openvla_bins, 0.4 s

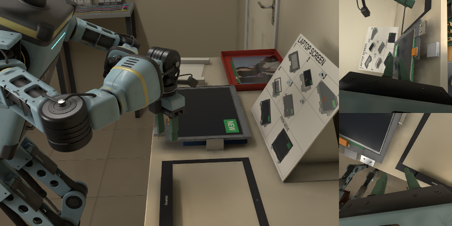R -7 54 1153, 5 89 45, 63 33 -71, 48. L -20 -59 1333, 80 43 -42, -20 85 49, 13. Base. Camera 657, -5 -89 -45

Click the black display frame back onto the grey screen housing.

126 152 82 126 78 103 110 161 122 126 110 106 166 29 128 128 128
